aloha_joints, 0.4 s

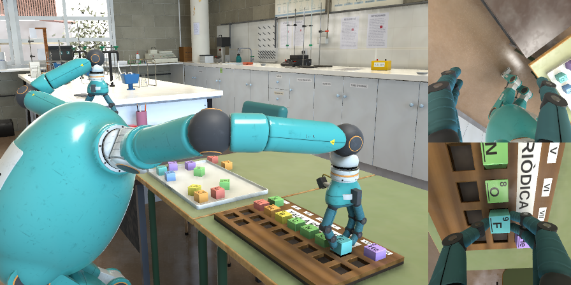R joints 89 114 -72 77 112 -80 -11, 430 -640 812, 1 1 -100, 100 -5 1, 29, tips 0 -23 145, 12 23 146, -12 23 146. L joints 128 146 -61 127 -56 116 -28, 221 462 979, -1 1 -100, 69 -72 -1, 126, tips 0 75 145, 12 -74 147, -12 -74 147. Torso joints 299. Base. Camera -268 -1229 1251, 51 83 -23, 85 -53 -2
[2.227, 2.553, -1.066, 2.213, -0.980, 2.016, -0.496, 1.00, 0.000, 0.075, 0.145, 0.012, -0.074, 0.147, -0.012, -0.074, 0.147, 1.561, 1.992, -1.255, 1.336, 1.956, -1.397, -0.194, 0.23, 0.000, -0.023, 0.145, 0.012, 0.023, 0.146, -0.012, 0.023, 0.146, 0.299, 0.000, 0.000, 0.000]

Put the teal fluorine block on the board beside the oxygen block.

[2.226, 2.551, -1.065, 2.214, -0.979, 2.016, -0.493, 1.00, 0.000, 0.075, 0.145, 0.012, -0.074, 0.147, -0.012, -0.074, 0.147, 1.548, 1.988, -1.267, 1.340, 1.962, -1.372, -0.195, 0.11, 0.000, -0.011, 0.141, 0.012, 0.013, 0.143, -0.012, 0.015, 0.144, 0.299, 0.000, 0.000, 0.000]
